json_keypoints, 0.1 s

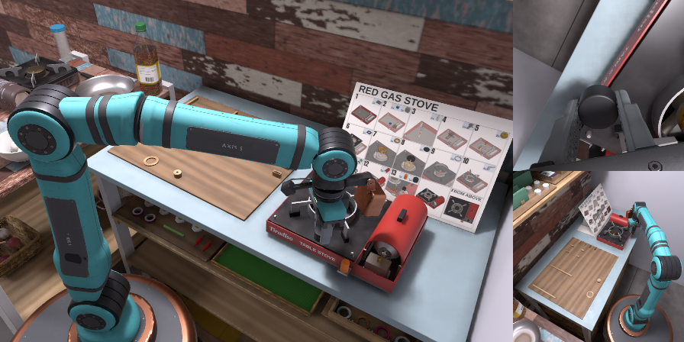R 454 -448 114, 0 1 -100, 57 82 0, 34. Camera -112 -799 830, 55 54 -64, 70 -71 0
{"arm": {"points": [454.1, -448.5, 234.2, 438.7, -470.0, 114.1, 469.7, -425.8, 114.3]}}

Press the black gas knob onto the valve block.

{"arm": {"points": [487.3, -526.9, 238.4, 481.6, -535.4, 118.5, 493.1, -518.9, 118.4]}}
